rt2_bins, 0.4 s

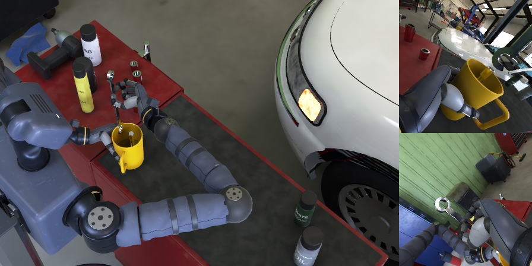R 383 114 354, -52 84 -14, 85 53 0, 5, tips 18 32 107, 18 59 108, 7 45 63, -10 42 56, -22 41 51. L 397 91 70, 19 -93 -30, -98 -19 -1, 94, tips 15 9 124, 20 -102 125, 4 -96 126, -13 -96 122, -27 -93 108. Camera -243 -847 1791, 41 39 -83, 70 -71 1

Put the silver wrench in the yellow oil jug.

0 127 131 108 126 125 129 255 128 128 128 128 128 128 128 128 128 128 128 128 128 128 128 128 128 128 128 128 128 45 128 128 128 128 128 128 128 128 128 128 128 128 128 128 128
